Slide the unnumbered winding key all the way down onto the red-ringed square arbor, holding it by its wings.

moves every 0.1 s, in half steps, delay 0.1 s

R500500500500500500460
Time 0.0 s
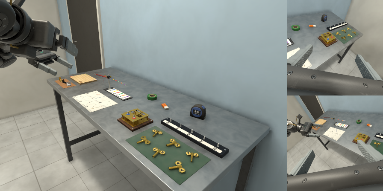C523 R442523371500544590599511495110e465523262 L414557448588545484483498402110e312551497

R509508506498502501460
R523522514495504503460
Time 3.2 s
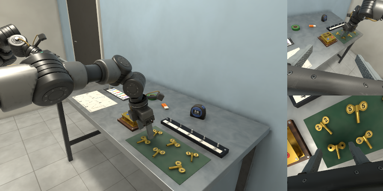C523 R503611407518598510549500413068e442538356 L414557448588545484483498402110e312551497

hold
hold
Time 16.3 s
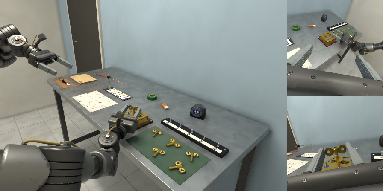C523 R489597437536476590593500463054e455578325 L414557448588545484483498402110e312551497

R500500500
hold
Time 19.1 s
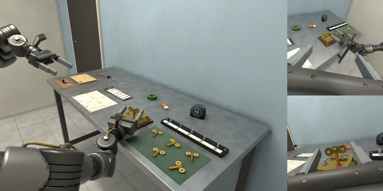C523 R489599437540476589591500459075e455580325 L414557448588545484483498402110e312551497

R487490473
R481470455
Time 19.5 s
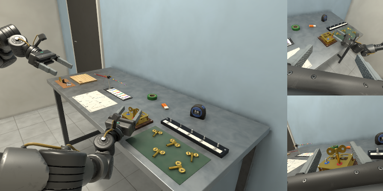C523 R487597432540478589591500459075e458577320 L414557448588545483483498402110e312551497

R478434450
R483442461e526452462
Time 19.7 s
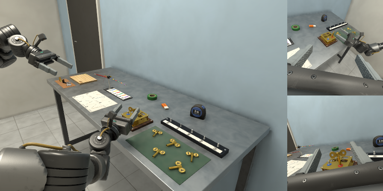C523 R484590426541478589591501459075e463570312 L414557448588545483482498402110e312551497

R488456474
R494476487
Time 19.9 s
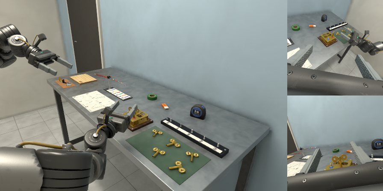C523 R482584422541478589591501459075e465566309 L414557448588545484483498402110e312551497

hold
hold
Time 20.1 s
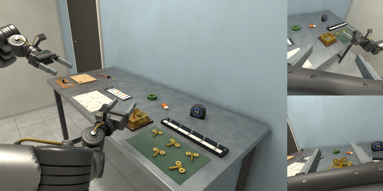C523 R482582421540478589591500459075e466565309 L414557448588545484483498402110e312551497

hold
hold
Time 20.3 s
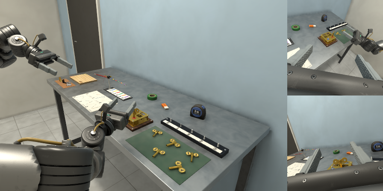C523 R482582421540477589591500459075e466565309 L414557448588545484483498402110e312551497

hold
hold
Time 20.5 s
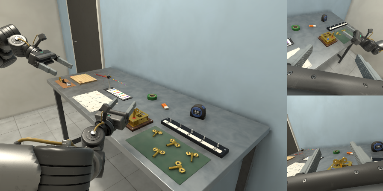C523 R482582421540477589591500459075e466565309 L414557448588545484483498402110e313551497

hold
hold
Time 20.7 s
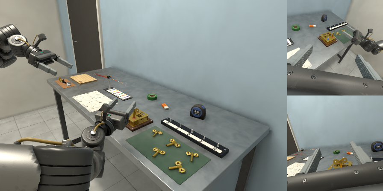C523 R482582421540477589591500459075e466565309 L414557448588545484483498402110e313551497

hold
hold
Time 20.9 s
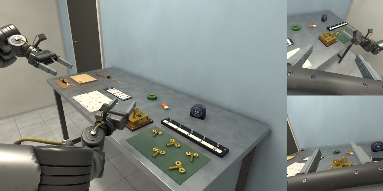C523 R482582421540477589591500459075e466565309 L414557448588545484483498402110e313551497

done
